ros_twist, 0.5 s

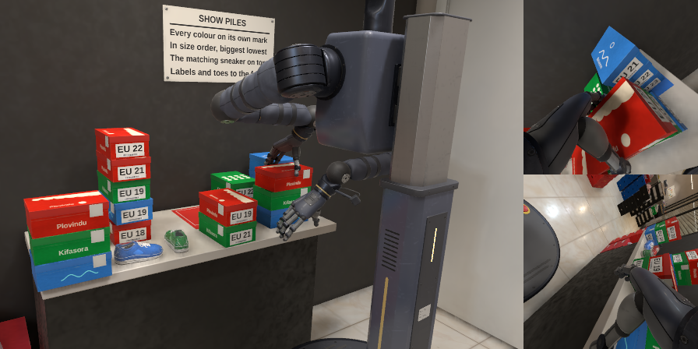R 274 9 24, 40 -4 -91, -9 99 -9, 96, tips 15 -25 115, 21 119 116, 4 120 117, -13 120 113, -27 112 96. L 439 -46 179, -8 26 -96, -100 -3 7, 96, tips 15 18 119, 21 -112 120, 4 -108 125, -13 -107 122, -28 -101 104. Base. Camera -664 855 508, 78 -57 -23, -58 -81 4

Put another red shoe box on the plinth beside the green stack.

right_twist: {linear: {x: 0.000, y: 0.000, z: 0.000}, angular: {x: 0.00, y: 0.00, z: 0.00}}
right_gripper: {position: 0.095}
right_thumb: {thumb_x: 0.000, thumb_y: 0.000, thumb_z: 0.000}
right_index: {index_x: 0.000, index_y: 0.000, index_z: 0.000}
right_middle: {middle_x: 0.000, middle_y: 0.000, middle_z: 0.000}
right_ring: {ring_x: 0.000, ring_y: 0.000, ring_z: 0.000}
right_little: {little_x: 0.000, little_y: 0.000, little_z: 0.000}
left_twist: {linear: {x: 0.015, y: 0.024, z: 0.071}, angular: {x: -0.01, y: -0.01, z: -0.14}}
left_gripper: {position: 0.094}
left_thumb: {thumb_x: -0.003, thumb_y: -0.013, thumb_z: 0.003}
left_index: {index_x: 0.000, index_y: 0.010, index_z: 0.005}
left_middle: {middle_x: 0.000, middle_y: 0.010, middle_z: 0.001}
left_ring: {ring_x: 0.000, ring_y: 0.010, ring_z: 0.003}
left_little: {little_x: 0.000, little_y: 0.000, little_z: 0.000}
cmd_vel: {linear: {x: 0.000, y: 0.000}, angular: {z: 0.000}}
